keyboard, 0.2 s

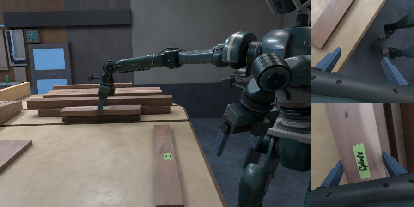R -270 340 1314, -26 97 0, 0 0 100, 85. L 190 264 629, -16 90 40, 93 1 36, 94. Camera 398, -1 24 97, 100 2 0

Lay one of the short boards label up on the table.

R> d1 r11 s5 x10
